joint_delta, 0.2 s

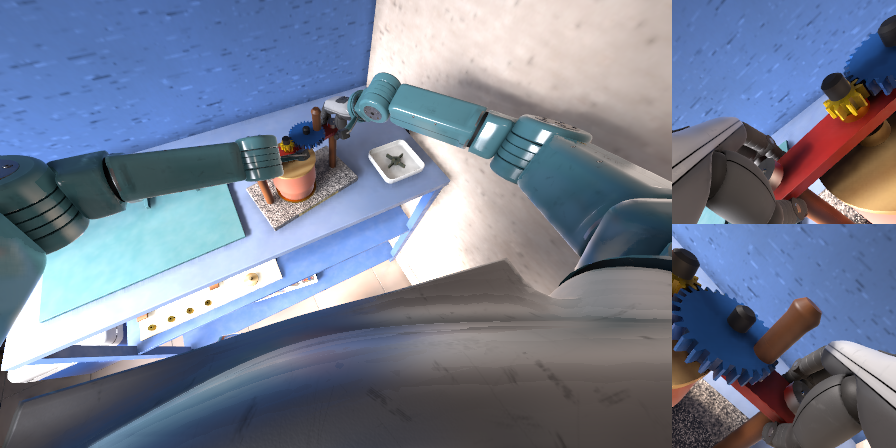R joints 63 34 -70 79 42 -42 31, 630 -158 164, 19 7 -98, 91 35 20, 18, tips 14 32 123, 24 68 125, 7 62 124. L joints 79 15 -100 92 28 -90 107, 542 67 165, 18 8 -98, -91 -36 -20, 18, tips 15 -31 123, 23 -67 124, 7 -61 124. Torso joints 407. Base. Camera 104 -17 625, 45 -13 -88, -27 -96 0

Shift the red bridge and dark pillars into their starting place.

R491506502507494511501485t505532486i498484496m499486494 L494500497504490499505485t504468486i498516495m498514493 B500500500
